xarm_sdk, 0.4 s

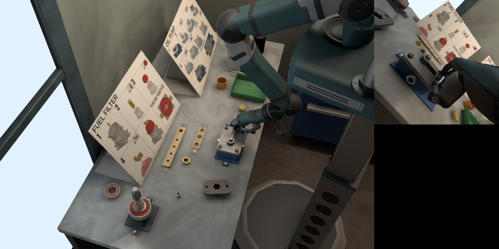R 285 82 60, 20 -2 -98, 90 40 18, 8, tips 17 31 106, 18 63 108, 7 43 74. Camera -69 938 1207, 37 -52 -77, -83 -56 -2
arm.set_servo_cartesian([284.8, 81.6, 59.6, 169.7, 5.9, 112.8])
arm.set_gripper_position(67)
arm.move_thumb(17.1, 30.7, 106.4)
arm.move_index(17.7, 63.4, 107.6)
arm.move_middle(6.6, 43.1, 73.7)

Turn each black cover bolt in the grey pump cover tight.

arm.set_servo_cartesian([283.9, 81.0, 56.5, 169.7, 5.9, 112.8])
arm.move_thumb(17.2, 30.7, 106.4)
arm.move_index(17.3, 63.1, 107.4)
arm.move_middle(6.6, 43.9, 73.1)
